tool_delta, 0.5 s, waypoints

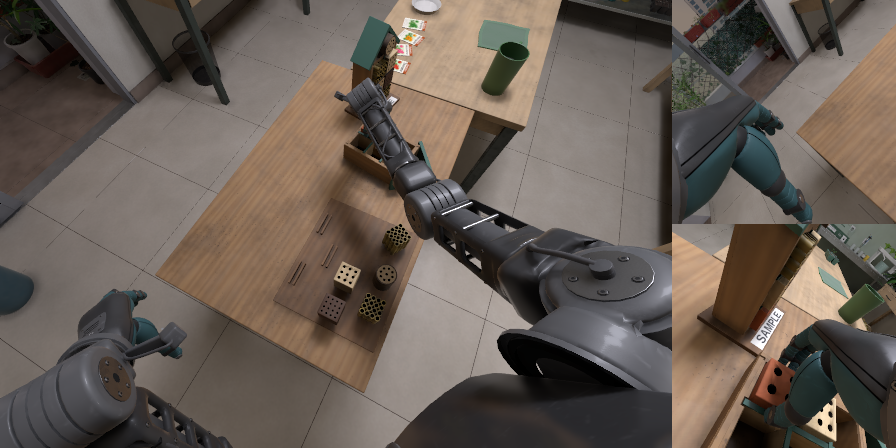R 123 710 683, 0 100 1, 60 0 80, 51, tips 14 9 124, 24 74 125, 6 74 125, -10 44 55. L -290 476 43, 0 100 0, 71 0 -70, 96, tips 15 12 123, 21 -106 124, 4 -106 125, -13 -107 122. Base. Camera 794, 0 91 42, 100 0 0

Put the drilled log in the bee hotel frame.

R488483459499500499521t501495500i500515500m500516500r500497508 L500500500 B500500500
